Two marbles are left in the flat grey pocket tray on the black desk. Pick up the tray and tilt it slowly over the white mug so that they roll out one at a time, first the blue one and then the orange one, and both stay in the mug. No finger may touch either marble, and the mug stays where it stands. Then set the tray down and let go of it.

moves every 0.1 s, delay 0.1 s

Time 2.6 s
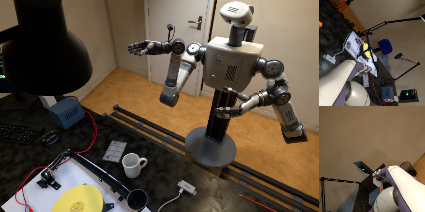C538 R473585473416514447447502585096t515488623i521606624m504606625r487607622l472604602e518661475 L567607398411497546544464582096t515512623i521394624m504394625r487393622l472396602e671666404

hold
B500500503
B500500513
B500500526
B500500539
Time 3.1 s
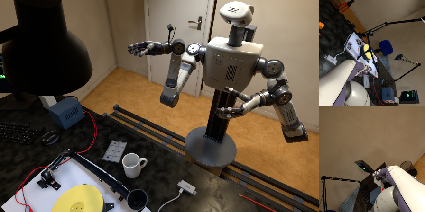C538 R473585470418514445445502583096t515488623i521606624m504606625r487607622l472604602e518661473 L569607397410497544542464583096t515512623i521394624m504394625r487393622l472396602e672666404

B500500550
B500500561
B500500570
B500500576
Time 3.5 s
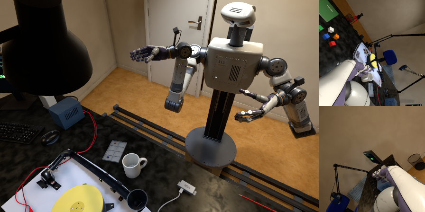C538 R481585449427514433433502574096t515488623i521606624m504606625r487607622l472604602e524661461 L587607392405497530529464588096t515512623i521394624m504394625r487393622l472396602e686666413

B500500580
B500500582
B500500581
B500500578
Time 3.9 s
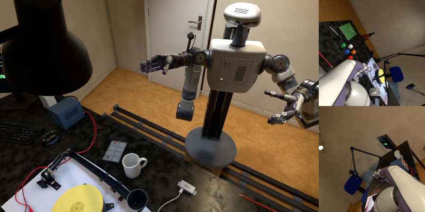C538 R499585420444514419418502557096t515488623i521606624m504606625r487607622l472604602e538661441 L615608388400497508508464593096t515512623i521394624m504394625r487393622l472396602e707666431

B500500573
B500500566
B500500556
B500500546
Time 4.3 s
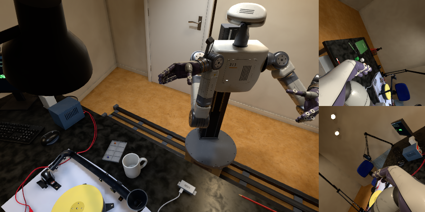C538 R520584399461513409408502540096t515488623i521606624m504606625r487607622l472604602e554661426 L640608390401497488490464593096t515512623i521394624m504394625r487393622l472396602e721666451

B500500534
B500500521
hold
hold
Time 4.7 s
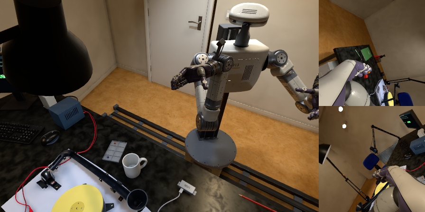C538 R530584391469513406405502531096t515488623i521606624m504606625r487607622l472604602e564661420 L651607393402497479482464591096t515512623i521394624m504394625r487393622l472396602e727666463

hold
hold
hold
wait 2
Ri501500500r500487501l500497502
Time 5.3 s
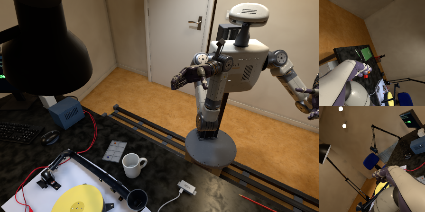C538 R530585391469514406405502531096t515488623i521606624m504606625r487607622l472604602e564661420 L650607393402497479482464591096t515512623i521394624m504394625r487393622l472396602e727666463

Ri502500500m501500500r500460494l502476507
Ri502500500m502500500r502439468l506444494
Rm502500500r503450451l507440465
Rr502476457l504463454
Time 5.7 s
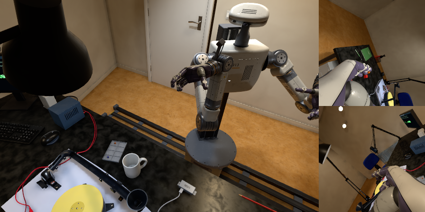C538 R530585391469514406405502531096t515488623i523605624m505606625r487563613l474575609e564661420 L650607393402497479482464591096t515512623i521394624m504394625r487393622l472396602e727666463

Rr501495479l501491465
hold
Rr500500495l501501495
R494500501502500500500r500501495
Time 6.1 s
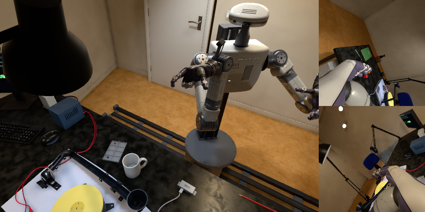C538 R530585391469514406405502531096t515488623i523606624m506606625r490539571l478539561e564661420 L650607393402497479482464591096t515512623i521394624m504394625r487393622l472396602e727666463

R485500503506501500500
R471501506511501499500
R459503509516501499500
R452507510519502499500
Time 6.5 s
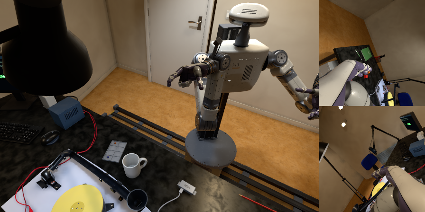C538 R522585392469523408405499532096t515488623i523606624m506606625r490540566l479539560e559656417 L650607393402497479482464591096t515512623i521394624m504394625r487393622l472396602e727666463

R450511511521502499500
R452516510521503499500e476491498
R453520510521503499500e488495499
R455526508521503499500e497500501
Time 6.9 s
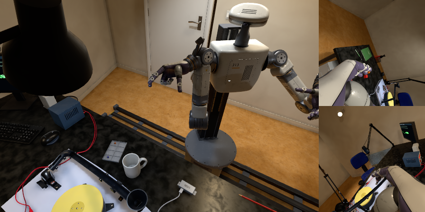C538 R503591397467547418406492533096t515488623i523606624m506606625r490540566l479539560e550652416 L650607393402497479482464591096t515512623i521394624m504394625r487393622l472396602e727666463

R456530508522502499500e493506504
R457536507521502499500e495511507
R458540507521503499500e494516511
R462544506521503499500e493521515
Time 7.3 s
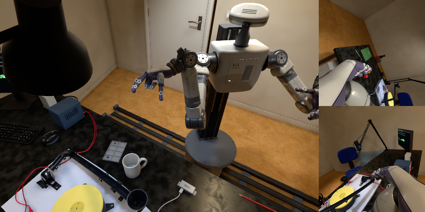C538 R488602400466566433407485532096t515488623i523606624m506606625r490540566l479539560e548654417 L650608393402497479482464591096t515512623i521394624m504394625r487393622l472396602e727666463

R465546506520503500500e488526521
R467548505519502500500e488529525
R469550504518502500500
R472552504517502499500
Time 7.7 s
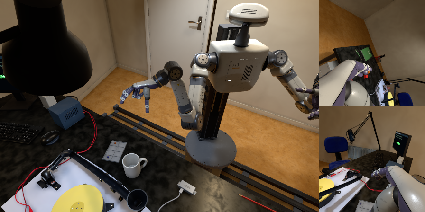C538 R473622403465583457407476529096t515488623i523606624m506606625r490540566l479539560e543665427 L650607393402497479482464591096t515512623i521394624m504394625r487393622l472396602e727666463

R474554504517502499500
R476554503516502499500
R477555502516502500500
R479555502515501500500
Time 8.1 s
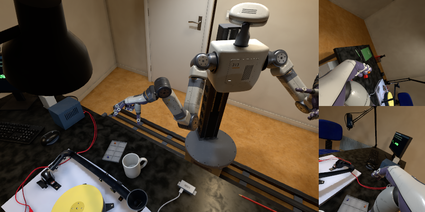C538 R463641405466591476408472526096t515488623i523606624m506606625r490540566l479539560e542673435 L650608393402497479482464591096t515512623i521394624m504394625r487393622l472396602e727666463

R481557503515501500500
R482557502514501499500
R484556502513502499500
R486548501511502500500
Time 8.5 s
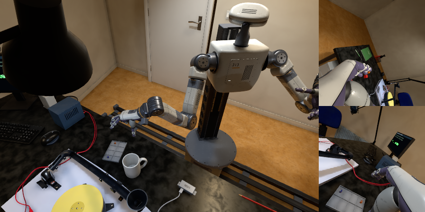C538 R456663407466594495408468522096t515488623i523606624m506606625r490540566l479539560e543681445 L650607393402497479482464591096t515512623i521394624m504394625r487393622l472396602e727666463

R490537501508501500500
R494521501505500500500
R498509501
R500501500
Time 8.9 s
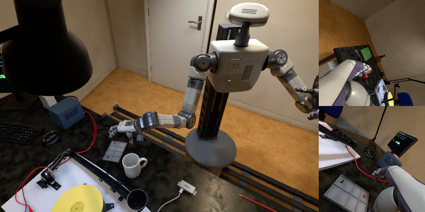C538 R451678408467594507408466519096t515488623i523606624m506606625r490540566l479539560e542684450 L650607393402497479482464591096t515512623i521394624m504394625r487393622l472396602e727666463

hold
hold
R495504501499500497500
R490508502498500493500
R483513504498501489500
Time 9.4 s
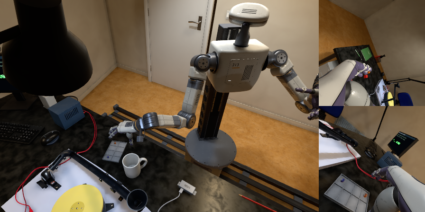C538 R451679408467594507408467519096t515488623i523606624m506606625r490540566l479539560e542683450 L650607393402497479482464591096t515512623i521394624m504394625r487393622l472396602e727666463

R481517504497501486500
R481520504497501485500
R484521503496500485500
R489520502497500487500
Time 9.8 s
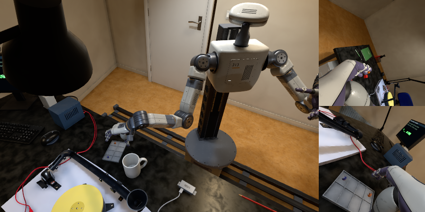C538 R445685409484599503404484521096t515488623i523606624m506606625r490540566l479539560e537680446 L650607393402497479482464591096t515512623i521394624m504394625r487393622l472396602e727666463

R493519502498500490500
R496515501499500495500
R498512501
R499507500
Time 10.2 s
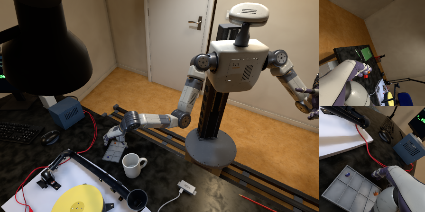C538 R442693410498600501402498521096t515488623i523606624m506606625r490540566l479539560e533677445 L650607393402497479482464591096t515512623i521394624m504394625r487393622l472396602e727666463

hold
hold
hold
R501501500
R501502500
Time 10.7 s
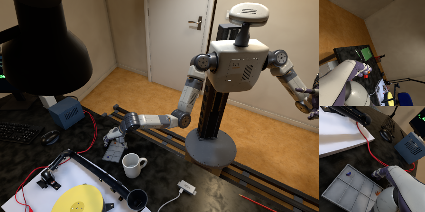C538 R442694410498600500402498521096t515488623i523606624m506606625r490540566l479539560e533677445 L650607393402497479482464591096t515512623i521394624m504394625r487393622l472396602e727666463

R501504500
R500505500
R500505500
R500505500
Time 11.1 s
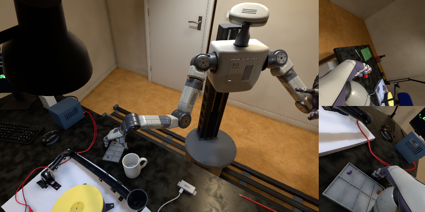C538 R442696410498600500402498521096t515488623i523606624m506606625r490540566l479539560e534678445 L650607393402497479482464591096t515512623i521394624m504394625r487393622l472396602e727666463

R500505501
R500500500
hold
R499500500
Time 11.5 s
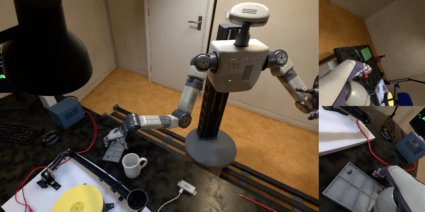C538 R442696410498600500402498521096t515488623i523606624m506607625r490540566l479539560e534678446 L650607393402496479482464591096t515512623i521394624m504394625r487393622l472396602e727666463

hold
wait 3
R500501500t500501500
hold
hold
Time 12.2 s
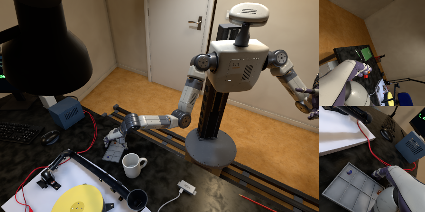C538 R442696410498600500402498521096t515487623i523606624m506606625r490540566l479539560e534678446 L650607393402497479482464591096t515512623i521394624m504394625r487393622l472396602e727666463

Rt501501500
hold
hold
Rt500508502i500492501m500495500
hold
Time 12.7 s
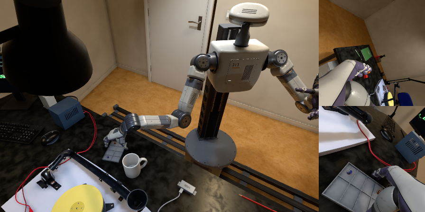C538 R442696410498600500402498521096t516488623i523605624m506606625r490540566l479539560e534678446 L650607393402497479482464591096t515512623i521394624m504394625r487393622l472396602e727666463

Ri501493500m500495500
Ri501495500m500494500
Rt500499500i501500500m500494500
Ri500501500m500494500
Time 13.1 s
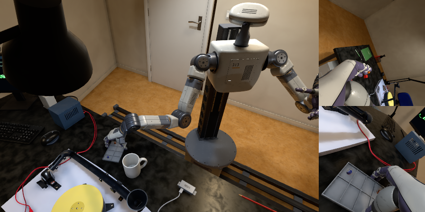C538 R442696410498600500402498521091t515493624i524597625m506600625r490540566l479539560e534678446 L650607393402497479482464591096t515512623i521394624m504394625r487393622l472396602e727666463

Rm500494501
Rm500494501
hold
Rt500505502i500496501m500498500
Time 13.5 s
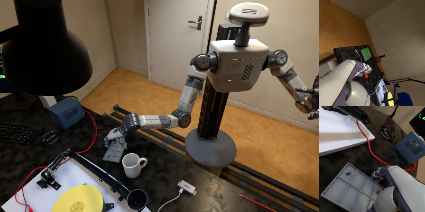C538 R442696410498600500402498521091t515491624i524598625m506596625r490540566l479539560e534678446 L650607393402497479482464591096t515512623i521394624m504394625r487393622l472396602e727666463

Rt500513503i499492501m500495500r500500497l500500498
Rt500521504i499488502m500491500
R500499500t500521503i499490501m500489500r500500497l501500497
R500495501t500521503i499490501r500500497
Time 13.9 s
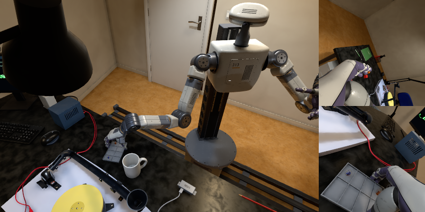C538 R442696410498600500402498521086t515494625i524595626m506595625r490540564l479539558e534678446 L650607393402496479482464591096t515512623i521394624m504394625r487393622l472396602e727666463

R500488501r500500497l501501497
R501479501r500500497
R502470500r500500497l500500498
R503464500499501500500r500501497l500500498
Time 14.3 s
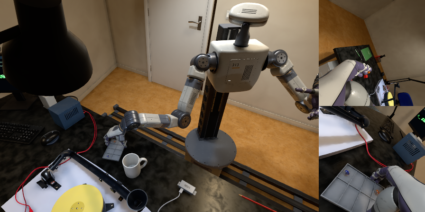C538 R442691411498600500402498521085t515494625i523594626m506595625r490540560l479540555e533677445 L650607393402497479482464591096t515512623i521394624m504394625r487393622l472396602e727666463

R505458499498504500500
R507454498496509500500
R509454496495514498500i500490501r500501498l500501498
R509460495494517496500
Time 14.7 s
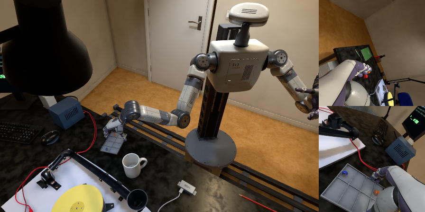C538 R444674410497600497404499529085t515494625i523595626m506595625r490541558l479540553e531672439 L650607393402497479482464591096t515512623i521394624m504394625r487393622l472396602e727666463

R510466494493518494500e501469469
R510471492491517494500m500489500r499501499l500501499e508467467
R512474490490517494500e513465466
R513476488491517495500e514465469
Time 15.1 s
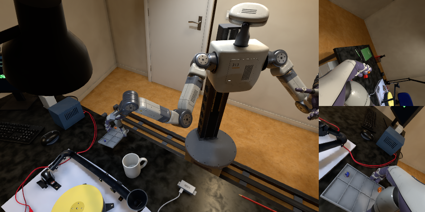C538 R448661407503599486414509550085t515494625i524594626m506595625r490542556l478541551e531661428 L650607393402497479482464591096t515512623i521394624m504394625r487393622l472396602e727666463

R514480486491518496500e517466472
R514483485490517496500e518467475
R515486483489517497500e521469478
R516489481489517497500e522470480
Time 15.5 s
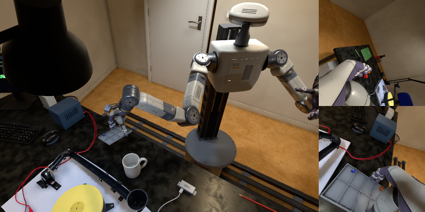C538 R454654401504596472428522566085t515494625i524594626m506595626r490542556l478542551e537648417 L650607393402497479482464591096t515512623i521394624m504394625r487393622l472396602e727666463

R517492479490517498500t501519503r500501500e525473483
R518495478490517499500e525478486
R519498475489517500500
R520502473489517501500
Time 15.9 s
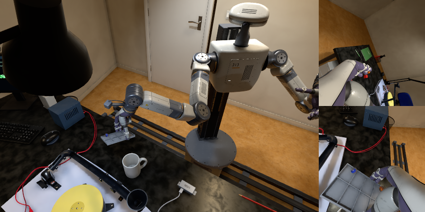C538 R460651392498591458446534577085t515494625i524594626m506594626r490543556l478542551e546637410 L650607393402497479482464591096t515512623i521394624m504394625r487393622l472396602e727666463

R521505471489517501500
R522508470489517502500
R523512467488517503500
R524516464488517504500e525512503
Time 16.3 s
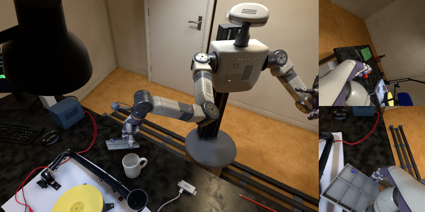C538 R468652380485584447463545581085t515494625i524594626m506594626r490543556l478542551e556636408 L650607393402497479482464591096t515512623i521394624m504394625r487393622l472396602e727666463

R523518464489516504500e522514505
R521519467491514504500
R517516472493511504500
R513513479495508503500e507513505
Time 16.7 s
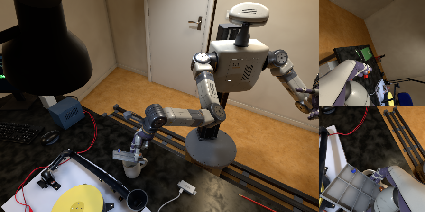C538 R476659367469575441477554581085t515494625i524594626m506594626r490543556l478542551e565640409 L650607393402497479482464591096t515512623i521394624m504394625r487393622l472396602e727666463

R508508487497505502500e500513505
Re498509504
hold
hold
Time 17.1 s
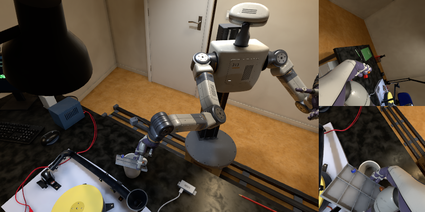C538 R478662362463572441481557580085t515494625i524594626m506594626r490543556l478542551e567644411 L650607393402497479482464591096t515512623i521394624m504394625r487393622l472396602e727666463

hold
R500500501498500500500
R500499501497499500500
R501499502495498501500e504508503
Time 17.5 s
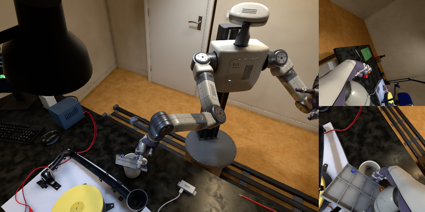C538 R478662362464571439481558579085t515494625i524594626m506594626r490543556l478542551e567644411 L650608393402497479482464591096t515512623i521394624m504394625r487393622l472396602e727666463

R502498502493498501500
R503499503491498502500e506515507
R503498503491498502500e505515508
R503499504492497502500e504517510
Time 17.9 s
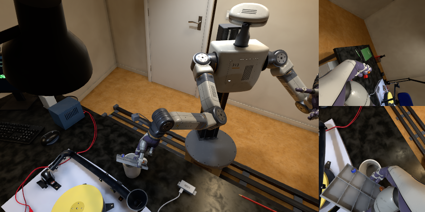C538 R479661363464564432477565573085t515494625i524594626m506594626r490543556l478542551e569647413 L650607393402497479482464591096t515512623i521394624m504394625r487393622l472396602e727666463

R502499503492497502500e503514508
R502499503492497501500e501514508
R501499502493497501500
R501499502494497501500e498512507
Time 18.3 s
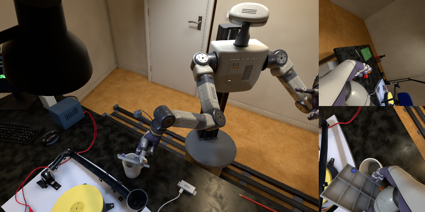C538 R480660364466556424474572565085t515494625i524594626m506594626r490543556l478542551e570653416 L650608393402497479482464591096t515512623i521394624m504394625r487393622l472396602e727666463

R501500502495498500500e497512507
R500500502495498500500e495513508
R500499501495498500500
R500500502496498501500e495510507
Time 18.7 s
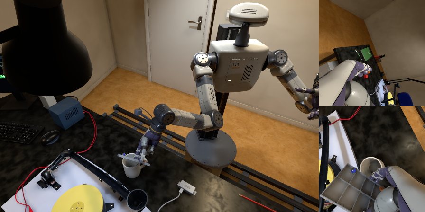C538 R480660364468550420471576559085t515494625i524594626m506594626r490543556l478542551e569658419 L650607393402497479482464591096t515512623i521394624m504394625r487393622l472396602e727666463

R500500502497498500500e494511507
R500500502497499500500e493511507
R500499501497499500500e495509506
R501500501497498501500
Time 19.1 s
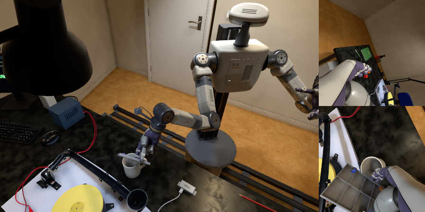C538 R480660365469546417470578554085t515494625i524594626m506594626r490543556l478542551e567661421 L650607393402497479482464591096t515512623i521394624m504394625r487393622l472396602e727666463

R500500501497498501500
R500500501496499500500t501518503m499489500e499505504
R500500501496499500500e497506505
R500500501497499500500e497506505
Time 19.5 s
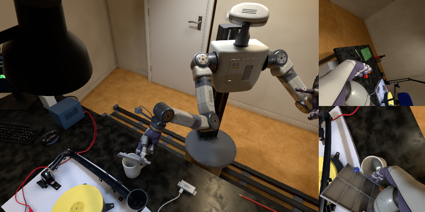C538 R481660365471542414469581550085t516494625i524594626m506594626r490543556l478542551e566664423 L650607393402497479482464591096t515512623i521394624m504394625r487393622l472396602e727666463

R500500501498499500500
R500499501
hold
hold
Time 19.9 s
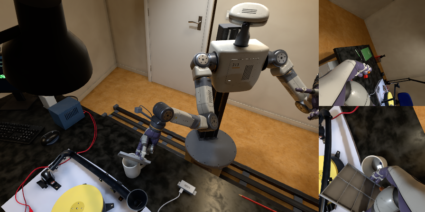C538 R481659365472540413468582548085t516494625i524594626m506594626r490543556l478542551e565665424 L650607393402497479482464591096t515512623i521394624m504394625r487393622l472396602e727666463

hold
hold
R498499500t499518503
R496498500
R491496501
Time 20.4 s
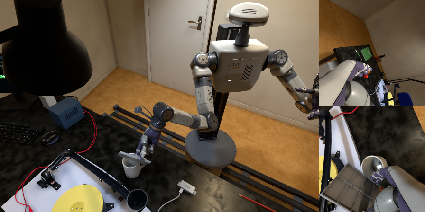C538 R481659365472540413468582548085t516494625i524594626m506594626r490543556l478542551e565665424 L650607393402497479482464591096t515512623i521394624m504394625r487393622l472396602e727666463

R487494501
R483493502
R482494502
R480495502501500500500
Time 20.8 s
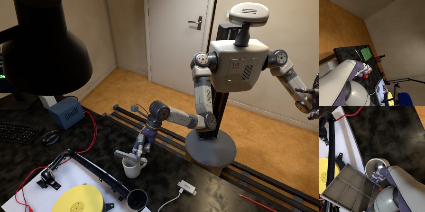C538 R476657366471540413468582548085t515493625i524594626m506594626r490543556l478542551e561664423 L650607393402497479482464591096t515512623i521394624m504394625r487393622l472396602e727666463

R480496502
R479498502
R479500502501500501500
R481501502500500501500
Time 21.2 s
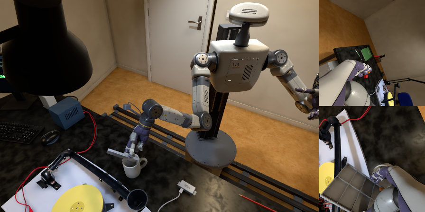C538 R467656366472541413468581549085t515493625i524594626m506594626r490543556l478542551e553661421 L650607393402497479482464591096t515512623i521394624m504394625r487393622l472396602e727666463

R484502502498499501500
R490501503497499500500
R495501503497498500500
R500500502496498500500
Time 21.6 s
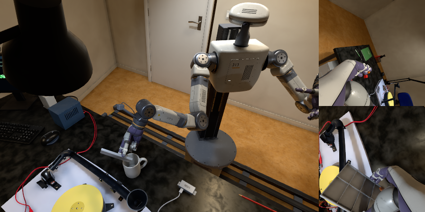C538 R462657367472539412467582547085t515493625i524594626m506594626r490543556l478542551e550661422 L650607393402497479482464591096t515512623i521394624m504394625r487393622l472396602e727666463

R500500502496498501500
R501500501496499501500
R500500501496498500500
R500500501496498500500
